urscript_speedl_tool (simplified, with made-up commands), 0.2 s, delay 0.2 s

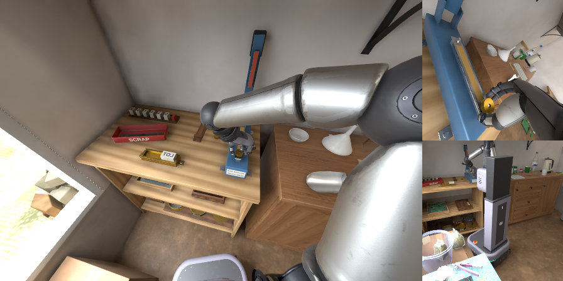R 100 385 316, 0 100 0, 99 0 16, 32, tips 12 17 104, 21 61 105, 6 62 105, -8 34 51. Base. Head -7 46. Camera 1282, 0 72 70, 100 0 0

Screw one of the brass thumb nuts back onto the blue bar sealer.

speedl(in_tool([0.001, -0.007, 0.001, 0.01, -0.01, -2.08]), a=5)
rq_move(152)
set_thumb([0.000, 0.000, 0.000])
set_index([0.000, 0.000, 0.000])
set_middle([0.000, 0.000, 0.000])
set_ring([0.000, 0.000, 0.000])
set_base([0.000, 0.000, 0.00])
set_head([0.00, 0.00])
